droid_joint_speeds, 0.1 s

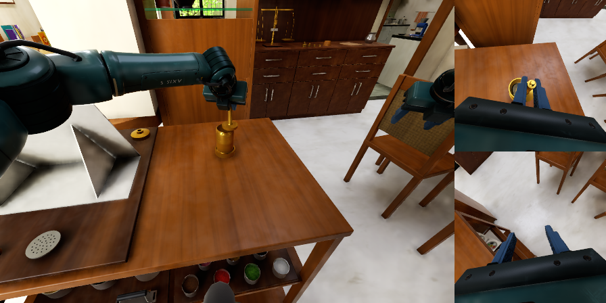R joints 81 72 -60 93 -118 87 45, 536 -499 206, 50 -28 -82, -49 -87 0, 60. L joints 107 6 -106 64 -103 54 54, 676 -32 195, 68 -17 -71, -25 -97 -1, 14. Torso joints 300. Base. Camera 116 -3 441, 79 -3 -61, -3 -100 0

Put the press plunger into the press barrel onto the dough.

[0.00, 0.02, 0.00, 0.01, 0.01, -0.01, 0.00, 0.46, -0.07, 0.05, 0.02, -0.13, 0.08, -0.03, -0.21, 1.00, 0.000, 0.000, 0.000, 0.00]
